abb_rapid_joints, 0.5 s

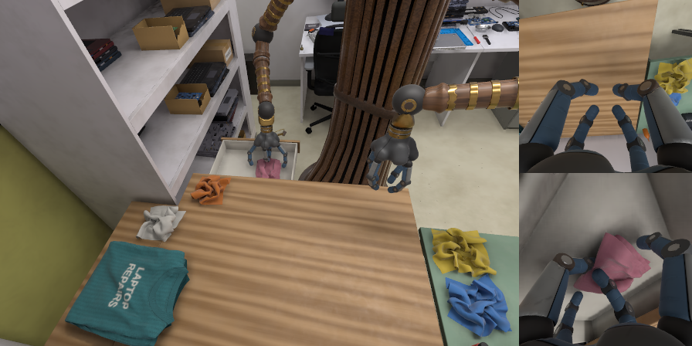R joints 90 44 -143 101 21 -46 16, 429 -210 708, 27 20 -94, 75 57 34, 0, tips 0 -30 179, 85 0 179, 0 -18 158, -85 0 179. L joints 87 75 -131 140 36 -78 51, 391 353 988, 18 10 -98, -95 27 -14, 44, tips 0 32 179, 32 0 179, 0 -32 179, -32 0 179. Torso joints 544. Base. Camera 1010 542 1699, -38 -55 -74, -74 66 -11
T_ROB_R: MoveAbsJ [90.3,44.4,-143.5,101.2,20.8,-46.3,16.2], vmax, fine, tool0;
T_ROB_R: g_MoveTo 0.0;
T_ROB_R: Set_thumb [0.0,-30.5,179.4];
T_ROB_R: Set_index [84.9,0.2,178.6];
T_ROB_R: Set_middle [0.2,-18.0,157.5];
T_ROB_R: Set_ring [-85.3,-0.1,179.2];
T_ROB_L: MoveAbsJ [87.2,75.2,-131.3,140.0,36.0,-78.5,50.7], vmax, fine, tool0;
T_ROB_L: g_MoveTo 44.4;
T_ROB_L: Set_thumb [0.0,31.9,178.9];
T_ROB_L: Set_index [31.8,0.1,178.9];
T_ROB_L: Set_middle [0.0,-32.1,178.9];
T_ROB_L: Set_ring [-32.4,0.0,179.4];
Set_torso [543.9];
Set_base [0.0,0.0,0.0];

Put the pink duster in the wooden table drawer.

T_ROB_R: MoveAbsJ [90.4,44.4,-143.6,101.0,20.6,-45.9,16.2], vmax, fine, tool0;
T_ROB_R: g_MoveTo 23.4;
T_ROB_R: Set_thumb [0.0,-49.9,177.2];
T_ROB_R: Set_index [85.3,0.2,179.0];
T_ROB_R: Set_middle [0.2,-4.3,166.3];
T_ROB_R: Set_ring [-85.5,-0.1,179.0];
T_ROB_L: g_MoveTo 44.7;
T_ROB_L: Set_thumb [0.0,33.0,178.8];
T_ROB_L: Set_index [32.0,0.2,178.9];
T_ROB_L: Set_middle [0.6,-31.6,179.5];
T_ROB_L: Set_ring [-32.5,0.2,179.6];
Set_base [0.1,0.1,0.0];
